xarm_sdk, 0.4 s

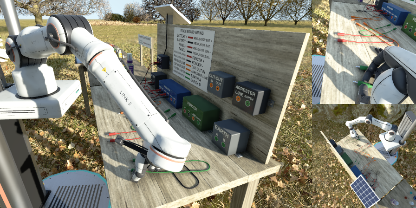R 486 -299 -4, -41 11 -91, 26 96 0, 0, tips 25 53 152, 26 80 155, 9 62 92, -14 58 82, -31 58 74. Base. Camera 520 -806 495, 6 91 -42, 100 -7 0
arm.set_servo_cartesian([486.2, -298.9, -4.0, -179.9, -24.9, 164.7])
arm.set_gripper_position(0)
arm.move_thumb(25.3, 53.0, 152.5)
arm.move_index(26.4, 80.4, 154.5)
arm.move_middle(9.1, 61.8, 91.7)
arm.move_ring(-13.7, 58.1, 81.9)
arm.move_little(-30.6, 58.3, 74.4)
base.move(0.0, 0.0, 0.0)

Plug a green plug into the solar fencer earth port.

arm.set_servo_cartesian([485.8, -298.3, -4.7, -179.9, -25.0, 164.8])
arm.set_gripper_position(1)
arm.move_thumb(25.3, 60.0, 150.5)
arm.move_index(27.1, 75.0, 152.4)
arm.move_middle(9.2, 64.4, 88.7)
arm.move_ring(-14.7, 60.1, 79.9)
arm.move_little(-30.5, 59.0, 72.3)
base.move(-0.1, 0.2, 0.0)
